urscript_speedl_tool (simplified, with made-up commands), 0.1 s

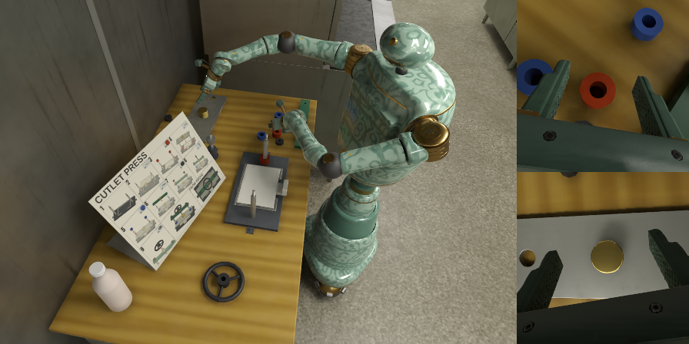R -240 976 1317, -53 85 2, 5 1 100, 86. L 119 1033 1186, -25 70 67, 94 1 34, 63. Base. Camera 2051, 2 76 65, 100 -3 0

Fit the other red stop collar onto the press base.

right: speedl(in_tool([0.000, 0.000, 0.000, 0.00, 0.00, 0.00]), a=5)
right: rq_move(56)
left: speedl(in_tool([-0.086, 0.003, 0.085, 0.00, 0.00, 0.00]), a=5)
left: rq_move(109)
set_base([0.000, 0.000, 0.00])
